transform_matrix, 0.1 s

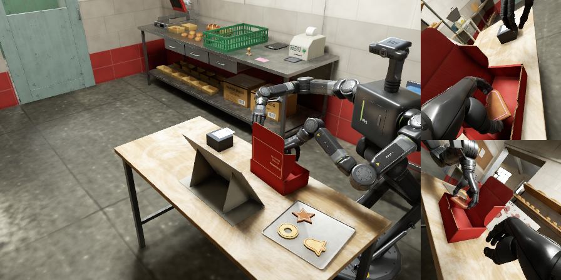R 490 -336 972, 22 36 -91, 48 77 42, 10, tips 15 34 124, 21 59 125, 4 59 125, -12 60 121, -27 62 110. L 460 -85 937, 0 1 -100, -85 53 1, 71, tips 15 -5 124, 24 -93 126, 6 -91 125, -10 -42 56, -22 -42 50. Base. Camera 1229 1161 1879, -25 -83 -50, -95 31 -4
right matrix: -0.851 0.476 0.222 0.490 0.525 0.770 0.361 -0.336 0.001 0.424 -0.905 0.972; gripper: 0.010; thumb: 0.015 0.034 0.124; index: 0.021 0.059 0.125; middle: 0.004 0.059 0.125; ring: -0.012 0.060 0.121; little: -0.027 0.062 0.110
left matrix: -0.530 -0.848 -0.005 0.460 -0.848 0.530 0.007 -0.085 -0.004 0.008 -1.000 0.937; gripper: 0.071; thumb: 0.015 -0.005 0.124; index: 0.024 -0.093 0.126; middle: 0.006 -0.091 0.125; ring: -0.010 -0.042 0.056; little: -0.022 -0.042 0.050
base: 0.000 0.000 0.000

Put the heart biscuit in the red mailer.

right matrix: -0.851 0.475 0.223 0.490 0.525 0.770 0.362 -0.336 0.000 0.426 -0.905 0.973; gripper: 0.009; thumb: 0.015 0.035 0.124; index: 0.021 0.060 0.125
left matrix: -0.409 -0.912 0.001 0.495 -0.912 0.409 0.001 -0.125 -0.001 -0.001 -1.000 0.928; gripper: 0.057; thumb: 0.015 -0.018 0.124; index: 0.023 -0.085 0.126; middle: 0.006 -0.085 0.125
